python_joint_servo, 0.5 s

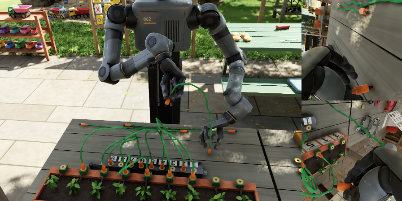R joints 37 13 -45 117 10 -84 -57, 567 55 370, 87 -18 -46, -1 92 -39, 3, tips 16 36 123, 25 59 125, 6 51 124, -14 43 56. L joints -10 36 -9 108 77 -60 -112, 470 239 50, 58 -14 -80, 22 98 -1, 30, tips 17 -23 124, 26 -70 125, 6 -70 125, -13 -40 67. Torso joints 755. Base. Camera 1343 85 879, -82 -10 -56, -10 99 -4
right.servo_j([0.652, 0.226, -0.777, 2.051, 0.170, -1.458, -0.986])
right.gripper.move(0.003)
right.move_thumb(0.016, 0.036, 0.123)
right.move_index(0.025, 0.059, 0.125)
right.move_middle(0.006, 0.051, 0.124)
right.move_ring(-0.014, 0.043, 0.056)
left.servo_j([-0.173, 0.637, -0.157, 1.883, 1.337, -1.049, -1.963])
left.gripper.move(0.030)
left.move_thumb(0.017, -0.023, 0.124)
left.move_index(0.026, -0.070, 0.125)
left.move_middle(0.006, -0.070, 0.125)
left.move_ring(-0.013, -0.040, 0.067)
torso.move(0.755)
base.move(0.000, 0.000, 0.000)

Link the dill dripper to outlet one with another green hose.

right.servo_j([0.652, 0.226, -0.776, 2.050, 0.171, -1.457, -0.986])
right.gripper.move(0.000)
right.move_thumb(0.020, 0.061, 0.113)
right.move_index(0.024, 0.044, 0.119)
right.move_middle(0.006, 0.042, 0.118)
right.move_ring(-0.013, 0.043, 0.056)
left.servo_j([-0.156, 0.628, -0.168, 1.855, 1.332, -1.041, -1.976])
left.gripper.move(0.029)
left.move_thumb(0.017, -0.025, 0.124)
left.move_index(0.026, -0.069, 0.125)
left.move_middle(0.006, -0.068, 0.125)
